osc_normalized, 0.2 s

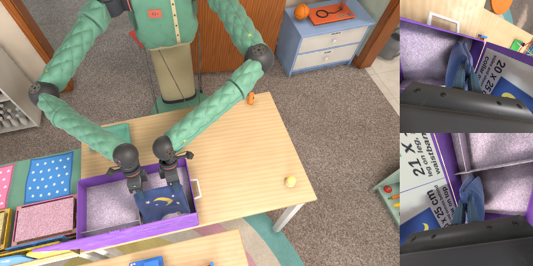R 964 -235 989, 39 1 -92, -92 -4 -39, 7. L 964 -97 990, 38 1 -92, 92 4 38, 8. Base. Camera 1376 -23 2048, -52 6 -85, 19 98 -5

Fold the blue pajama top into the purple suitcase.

[0.179, 0.002, 0.099, 0.000, 0.000, 0.000, 0.90, 0.181, 0.006, 0.097, 0.000, 0.000, 0.000, 0.93, 0.000, 0.000, 0.000]
